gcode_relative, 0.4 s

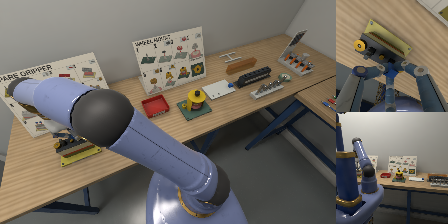R 373 436 124, -2 -1 -100, 24 -97 0, 13, tips 0 -13 144, 14 6 145, -15 4 145. Base. Head -14 54. Camera 11 134 666, 57 -14 -81, -24 -97 0

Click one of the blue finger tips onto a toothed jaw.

G91 G1 X0.0 Y0.0 Z0.0 A0.0 B0.0 C0.0 S8.6
M100 (thumb) 0.0 -24.5 15.6
M100 (index) 35.2 18.3 29.1
M100 (middle) -36.3 15.5 29.1
